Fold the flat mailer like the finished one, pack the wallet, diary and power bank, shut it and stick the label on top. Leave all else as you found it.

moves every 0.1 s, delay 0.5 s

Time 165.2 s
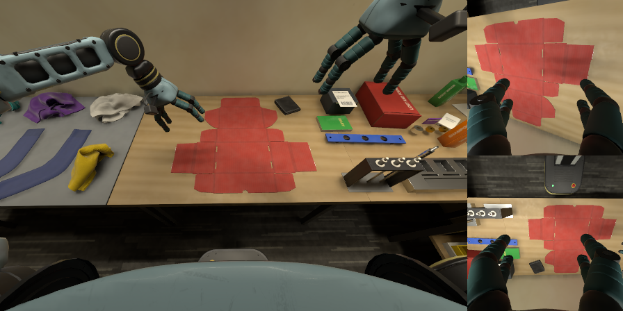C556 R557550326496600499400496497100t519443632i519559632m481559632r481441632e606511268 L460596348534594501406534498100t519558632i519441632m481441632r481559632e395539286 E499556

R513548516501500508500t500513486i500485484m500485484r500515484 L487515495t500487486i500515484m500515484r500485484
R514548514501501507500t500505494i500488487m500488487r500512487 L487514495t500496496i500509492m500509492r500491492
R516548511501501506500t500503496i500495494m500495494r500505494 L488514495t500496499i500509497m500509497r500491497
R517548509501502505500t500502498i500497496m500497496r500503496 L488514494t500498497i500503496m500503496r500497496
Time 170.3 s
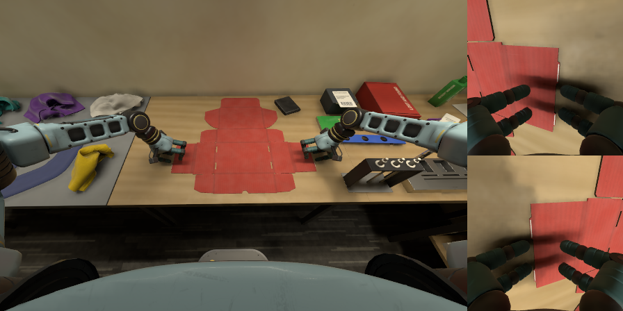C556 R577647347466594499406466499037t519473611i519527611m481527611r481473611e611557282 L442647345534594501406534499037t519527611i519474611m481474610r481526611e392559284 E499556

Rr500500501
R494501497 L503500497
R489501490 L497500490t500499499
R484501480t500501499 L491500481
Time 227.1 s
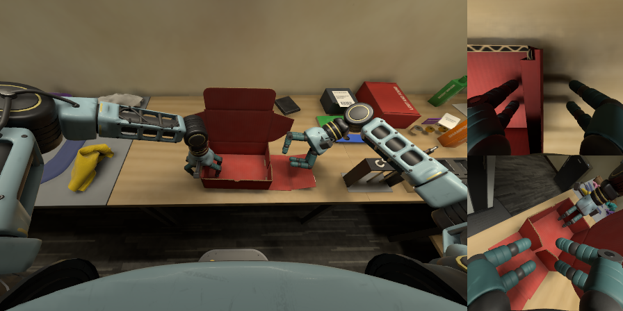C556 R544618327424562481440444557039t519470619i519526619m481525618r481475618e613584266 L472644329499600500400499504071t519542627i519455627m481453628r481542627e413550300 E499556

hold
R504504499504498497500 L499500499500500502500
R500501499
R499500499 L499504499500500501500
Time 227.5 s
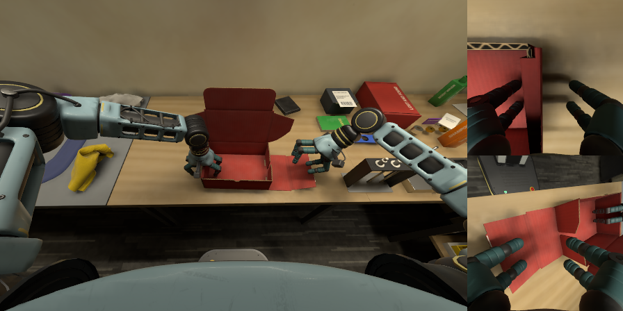C556 R559628326446584493416448518057t519463619i519536619m481536619r481464619e618578260 L472644329498600500400498504068t519542627i519458627m481458627r481542627e413550300 E499556

L499507498
L499510498
L499511499
L499511499
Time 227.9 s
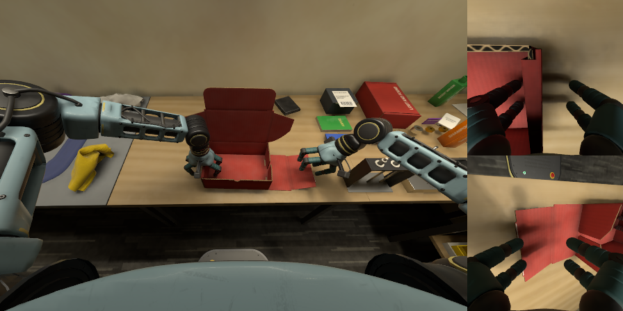C556 R565633326456590502410456503057t519463619i519536619m481536619r481464619e621573256 L472644329496600500400496504068t519542627i519458627m481458627r481542627e414550300 E499556

L498511499m500499501
Li500498502
Li500497502m500498502
Lm500497502
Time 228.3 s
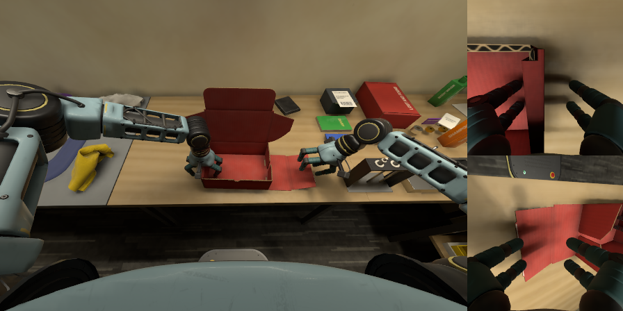C556 R565633326456590502410456503057t519463619i519536619m481536619r481464619e621573256 L472645329496600500400496504067t519542627i519459626m481459626r481542627e414551301 E499556

hold
Li500497502m500497502
Li500496503
R499500501
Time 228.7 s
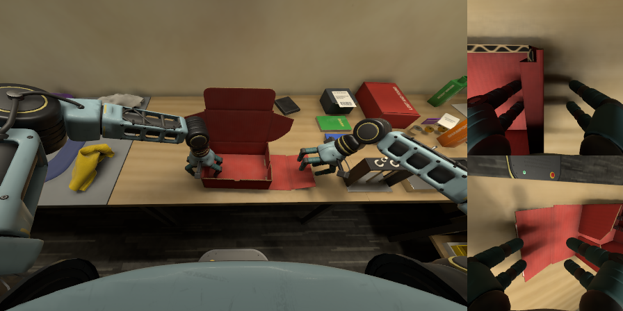C556 R565633326456590502410456503057t519463619i519536619m481536619r481464619e621574257 L472645330498600501400498504066t519542627i519460625m481460626r481542627e414551301 E499556

Lm500497502
Li500496503m500496502
Lm500496502
hold
Li500495502
hold
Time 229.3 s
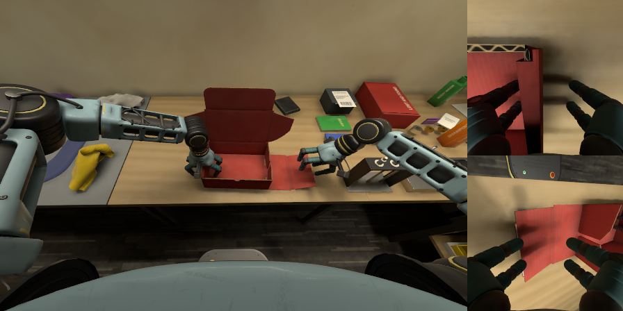C556 R565633327456590502410456503057t519463619i519536619m481536619r481464619e621574257 L472645330499600500400499504067t519542627i519459626m481459626r481542627e413552301 E499556

R502505501 Lm500495501
R506512501
R507520502500500501500
R505524501 Li500494502
R498522501500500503500
R489516501500500505500
R482501501500500508500 Lm500495501
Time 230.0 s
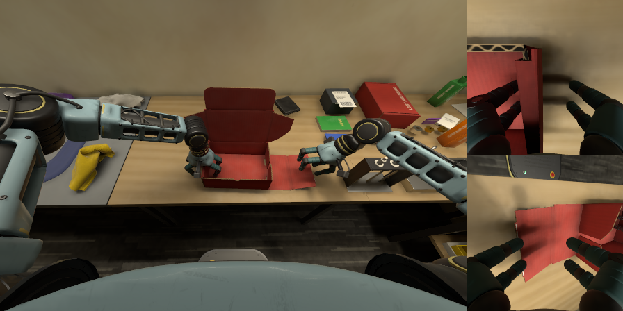C556 R566634327456590502410456503057t519463619i519536619m481536619r481464619e621574257 L472645330499600500400499504067t519542627i519459627m481459627r481542627e413551301 E499556

R479481501501500509500
R477464501501500508500
R476457501e503490504
R473457501500500503500e501492508 Lm500494501
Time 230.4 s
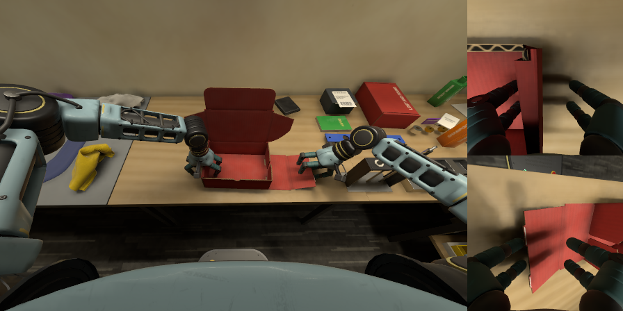C556 R567641327454589502411454503057t519463619i519536619m481536619r481464619e620577257 L472645330499600500400499504067t519542627i519459627m481459627r481542627e413551301 E499556

R469459501499500501500 Li500493501
R465463501499500499500
R461468501500499497500
R458473502500499495500
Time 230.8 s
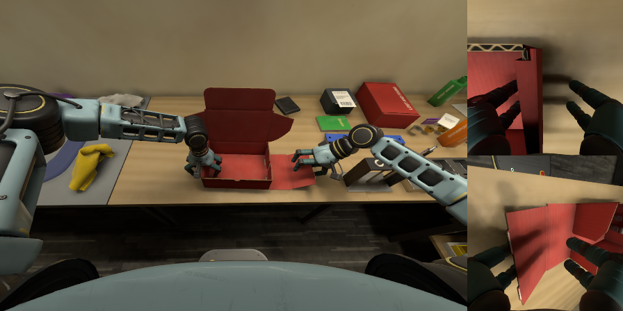C556 R560635327446584502416446502057t519463619i519536619m481536619r481464619e620578257 L472645330499600500400499504067t519542627i519459627m481459627r481542627e413551301 E499556

R454477502500500494500
R452482502500500494500
R450487502500500494500r500501499
R449494502500500494500
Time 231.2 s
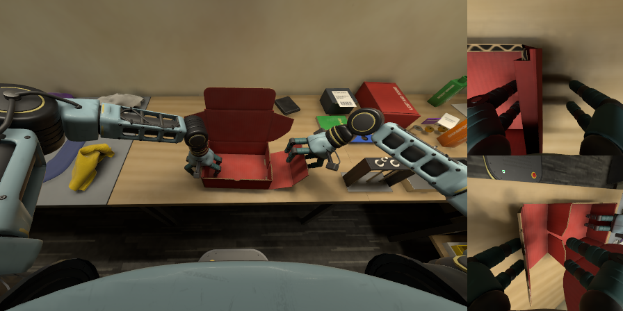C556 R549621328446584502416446503057t519463619i519536619m481536619r481463619e619576261 L472645330499600500400499504068t519542627i519459627m481459627r481542627e413551301 E499556

R449501502500500494500
R451511502500500495500t500501501
R455521501500500497500
R466523501
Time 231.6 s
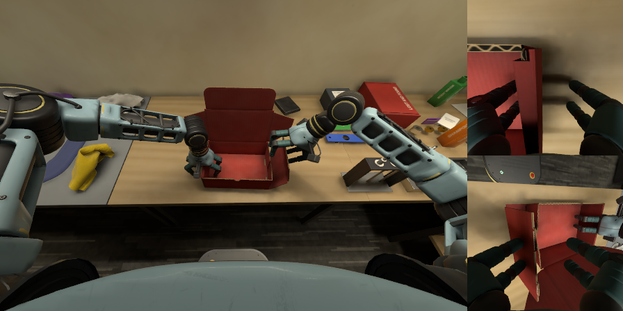C556 R534613328452588502413452502057t519463619i519536619m481536619r481463619e613580271 L472645330499600500400499504068t519542627i519458627m481458627r481542627e413551301 E499556

R481516500
R501500500r500499501 Lm500495500
R521482500500500502500
R539472500500500504500t500499500
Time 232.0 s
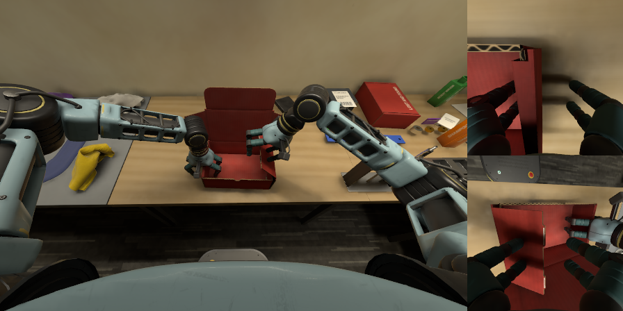C556 R517614329458591501409458502057t519464619i519536619m481536619r481464618e601584283 L472645330499600500400499504068t519542627i519458627m481458627r481542627e414551301 E499556

R552473499500500506500 Li500495502m500496501
R560482498500500508500
R564491498500500509500t500499500
R565499498500500507500 Lm500496501
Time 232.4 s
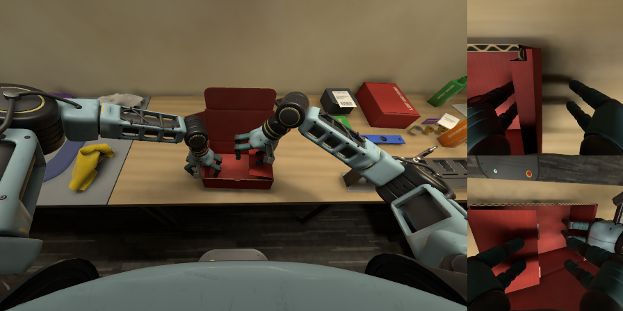C556 R512618329459591501409459503056t519465619i519536619m481536619r481463619e595587286 L472645330499600500400499504069t519542627i519458627m481458627r481542627e414551301 E499556

R565506499500500504500 Lm500496501
R564511499
R564514499
R561519498500500501500e519472470
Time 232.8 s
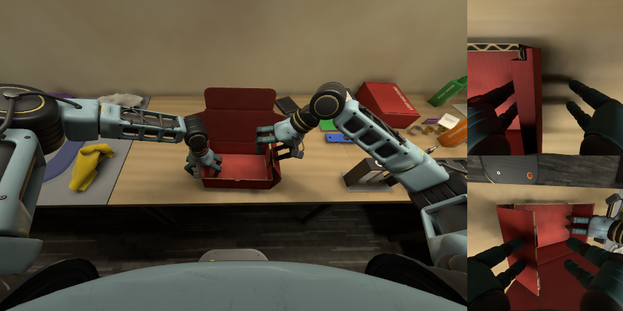C556 R528610328452588502412452503057t519463619i519536619m481536619r481463619e606583279 L472645330499600500400499504068t519542627i519458627m481458627r481542627e413551301 E499556

R558526498500500502500
R545536499500500505500
R526545499500500510500
R502542500500500515500
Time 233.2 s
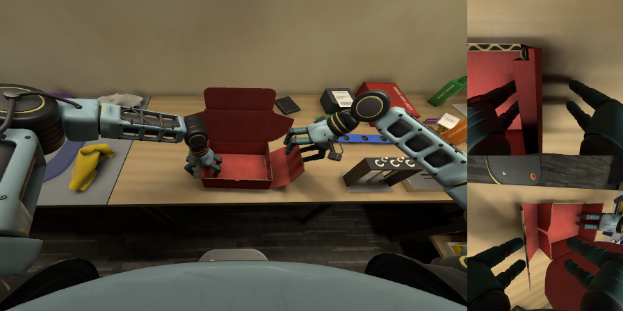C556 R550612328448585502415448503057t519463619i519536619m481536619r481463619e618576264 L472645330499600500400499504068t519542627i519458627m481458627r481542627e413551301 E499556

R481528501501500518500
R467513501501500518500
R461504501501500518500
R459500501501500518500
